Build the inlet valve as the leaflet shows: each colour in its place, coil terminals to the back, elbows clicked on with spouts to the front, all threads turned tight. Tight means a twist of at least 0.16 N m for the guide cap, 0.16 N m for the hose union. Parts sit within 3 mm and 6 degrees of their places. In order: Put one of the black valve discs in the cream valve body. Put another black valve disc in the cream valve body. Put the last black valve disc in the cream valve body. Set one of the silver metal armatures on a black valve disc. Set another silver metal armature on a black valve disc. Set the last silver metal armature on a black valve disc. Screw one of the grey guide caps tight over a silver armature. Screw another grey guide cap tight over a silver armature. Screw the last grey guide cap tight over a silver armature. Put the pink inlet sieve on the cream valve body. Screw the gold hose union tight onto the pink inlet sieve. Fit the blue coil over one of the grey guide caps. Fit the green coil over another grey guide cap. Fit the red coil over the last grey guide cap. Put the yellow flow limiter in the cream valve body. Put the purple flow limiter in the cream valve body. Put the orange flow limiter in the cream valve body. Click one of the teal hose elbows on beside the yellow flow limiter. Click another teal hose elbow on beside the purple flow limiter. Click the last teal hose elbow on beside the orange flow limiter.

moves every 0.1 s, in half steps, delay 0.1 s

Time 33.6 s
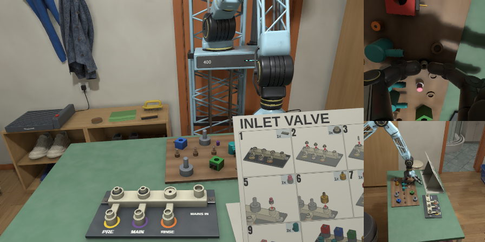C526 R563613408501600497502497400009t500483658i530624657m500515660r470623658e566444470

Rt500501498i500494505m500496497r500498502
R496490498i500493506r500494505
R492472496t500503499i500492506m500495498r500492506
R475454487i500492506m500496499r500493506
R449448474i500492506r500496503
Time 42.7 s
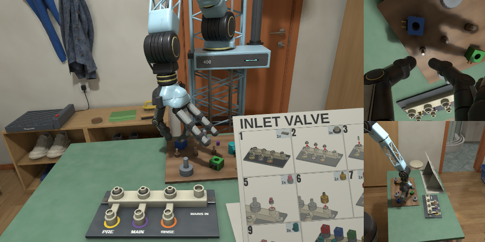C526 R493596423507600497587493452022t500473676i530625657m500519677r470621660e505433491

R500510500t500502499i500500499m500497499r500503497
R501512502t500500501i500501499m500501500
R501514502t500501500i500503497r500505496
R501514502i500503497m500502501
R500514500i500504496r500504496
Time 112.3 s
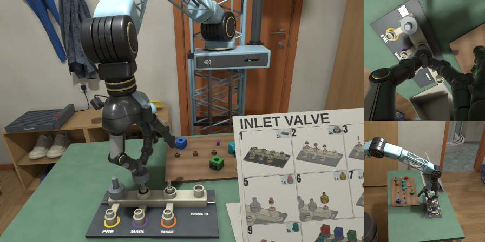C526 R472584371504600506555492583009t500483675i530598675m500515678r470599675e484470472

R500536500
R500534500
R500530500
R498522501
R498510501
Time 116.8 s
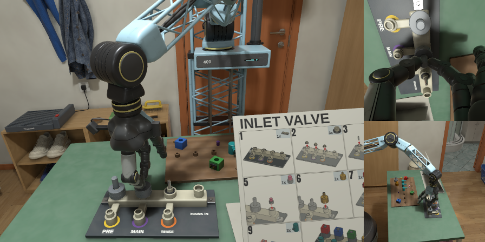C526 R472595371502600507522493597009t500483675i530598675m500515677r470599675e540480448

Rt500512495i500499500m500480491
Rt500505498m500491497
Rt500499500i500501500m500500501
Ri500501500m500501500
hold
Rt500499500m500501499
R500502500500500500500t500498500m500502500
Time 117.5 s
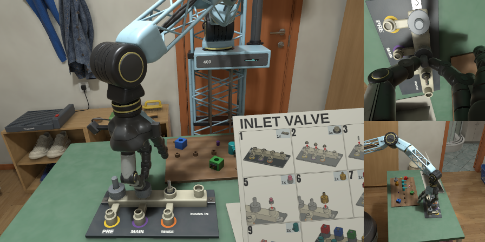C526 R473595371502600507523493597013t500481676i530598675m500517678r470599675e540481448

Rt500496500m500504500
R500500500m500503500
Ri500510494r500509494
R500498500500498500500i500515491m500501500r500514491
R500498500500476500500i500516490m500501500r500515490
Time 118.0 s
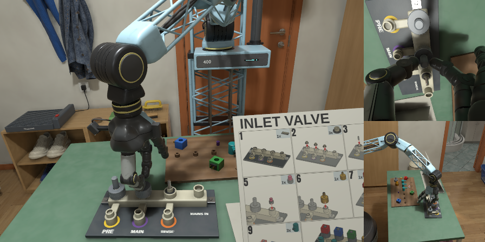C526 R473595371502600507523493597020t500477676i530602673m500520678r470603673e540481448

R500498500500446500500i500515490r500516489
R501498502500426500500i500512491r500512491
R501498502500414500500i500509492r500508493
R500500500498410501500
R500498500498410501500i500503497r500503497
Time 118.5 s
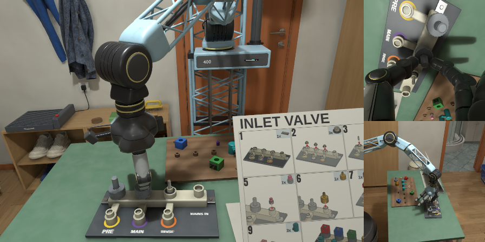C526 R473595371498600507464493593021t500477676i530621660m500521678r470621660e538477449

R501500502500410500500r500503497
R503498500500408500500r500503497
R501498502500408500500r500503497
R500498503498410501500i500505496r500503497
R500500500497410500500r500503497
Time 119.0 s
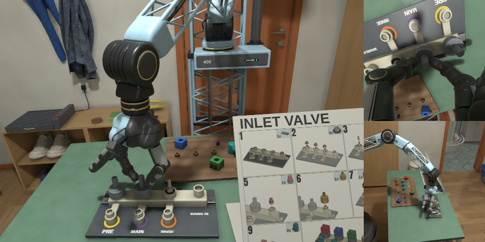C526 R473595371494600503406493532021t500477676i530621660m500521678r470619662e534470453

R500500503499410498500i500503497r500503497
R498498501500410500500r500503497
R500498503500410500500
R500498500500410500500r500505496
R498500501499408498500
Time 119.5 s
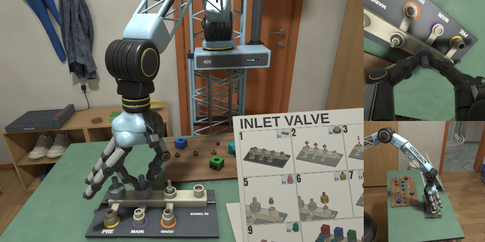C526 R473595371494600497414493450021t500477676i530625657m500521678r470616665e525463458

R498500501499408498500
R497498502500410500500r500505496
R498500501500410500500r500505496
R500500500499410498500
R498500501499410498500
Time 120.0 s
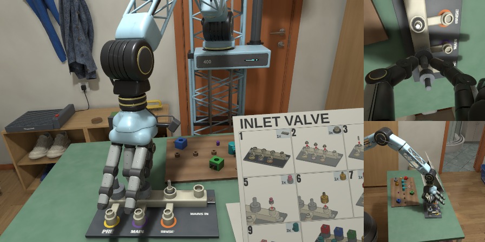C526 R473595371499600494483494402021t500477676i530625657m500521678r470623658e512460464

R498500501499410498500e457506516
R500500500500410500500r500502498
R499500498500410500500
R497500500499410498500
R497500500499410498500
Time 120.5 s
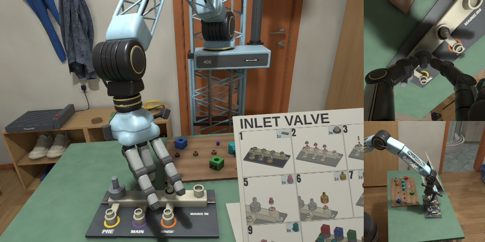C526 R473595371504600495563493423021t500477676i530625657m500521678r470623659e500462467

R497500500500408500500r500503497
R499500498500408500500
R500500500500410500500
R500500500500410500500
R502500499500410500500
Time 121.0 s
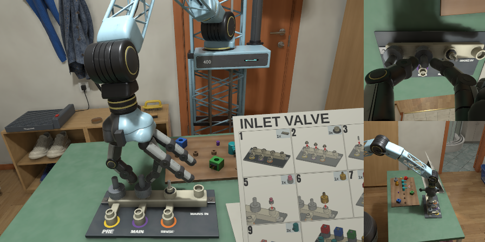C526 R472595371507600500600493499021t500477676i530625657m500521678r470622659e490468470

R499500498499410498500
R500500500499410498500
R500500500500414500500
R502500499500424500500
R502500499500448500500
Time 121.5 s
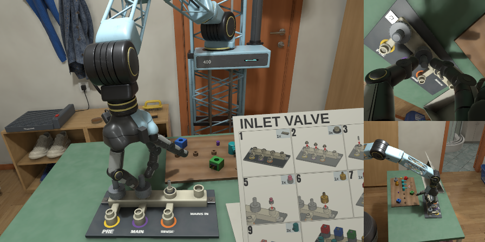C526 R472595371505600506568492573021t500477676i530625657m500521678r470622659e484474470

R500500500498478501500
hold
R500500500500500500500
hold
R500500500r500502498
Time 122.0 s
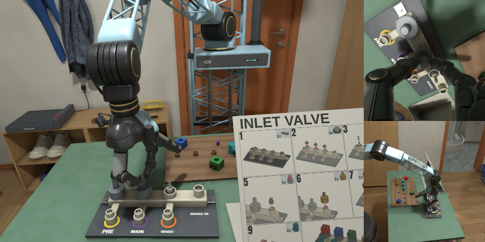C526 R472595371504600506554493584021t500477676i530625657m500521678r470622659e483475470

Rt500504500m500497500
Rt500505500m500495500
Rr500503497
Rt500505500m500495500
Rt500500501m500499500
Rt500505498i500497502m500492497r500502498
Rt500511495i500493506m500483492r500499501
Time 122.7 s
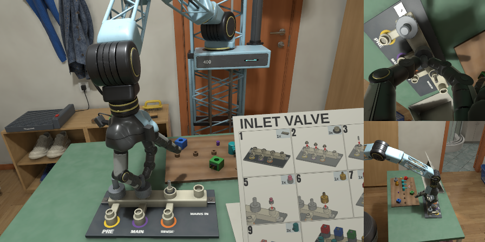C526 R472595371504600506555493583013t500481676i530625657m500517678r470621660e483475470

Rt500515493i500493506m500477489r500495504
R498500501500518500500i500492506r500493506
R498498501500548500500t500514494i500492506r500492506
R498498501500572500500i500492506r500493505
R498498501500584500500i500492505r500495503
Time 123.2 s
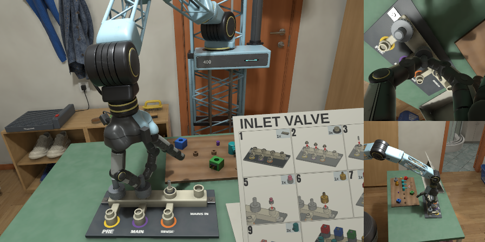C526 R472595371506600505573493568009t500483675i530614665m500515677r470611668e483474470

R498498501500590500500i500492505
R501498502502592499500i500492505r500501499
R501498502502592499500i500492505
R501498502500592500500i500492504
R501498502501590502500
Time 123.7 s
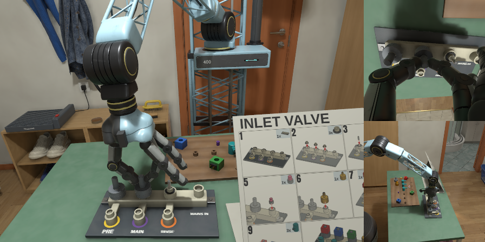C526 R472595371508600500599492490009t500483675i530602673m500515677r470603673e489469470

R501498502500590500500i500495502
R501500502500592500500
R501498502500592500500
R500500500502590499500
R501500502502590499500
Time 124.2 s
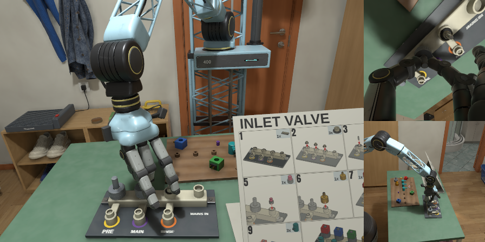C526 R472595371504600494557493418009t500483675i530596676m500515677r470603673e498463468

R502500499500590500500
R502500499501590502500
R502500499501592502500
R502500499500592500500
R502500499500590500500
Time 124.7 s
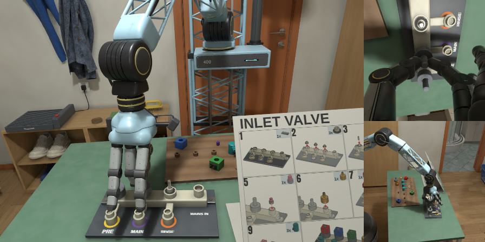C526 R472595371499600493474493404009t500483675i530596676m500515677r470603673e511461464

R502500499502590499500
R502500499503592500500
R502500499501592502500
R502500499501590502500
R502500499500590500500
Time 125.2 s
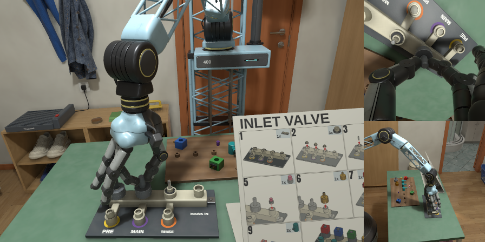C526 R472595371494600497410494457009t500483675i530596676m500515677r470603673e524463459

R500502500500592500500
R500502500501592502500
R502502499503590500500
R500502500502590499500
R500502500500592500500
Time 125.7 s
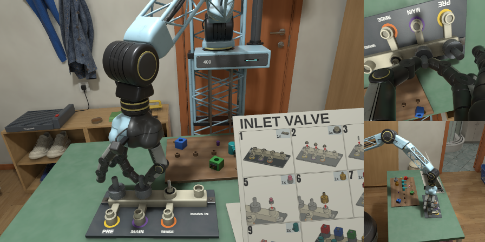C526 R472595371494600503409493540009t500483675i530596676m500515677r470603673e533470453

R500502500500592500500
R500502500502590499500
R500502500502590499500
R500502500501590502500
R500502500501588502500
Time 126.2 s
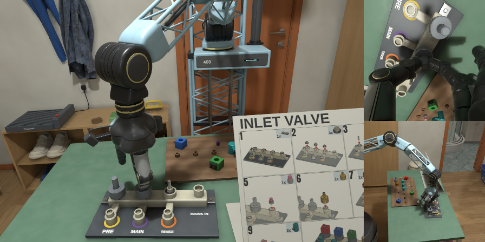C526 R472595371499600507471493596009t500483675i530596676m500515677r470603673e538477450

R500502500502580499500
R500502500500560497500e507520492
R500502500500530500500
hold
hold
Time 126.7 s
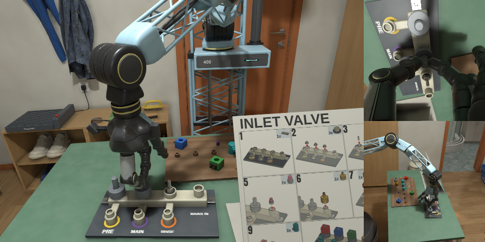C526 R472595371502600507524493597009t500483675i530596676m500515677r470603673e540482448

Rt500511496i500499501m500483493r500505497
Rt500504499i500499500m500493498r500502499
Rt500499500i500500499m500500501r500501500
Ri500501500m500501500r500498501
Rt500499500i500501500
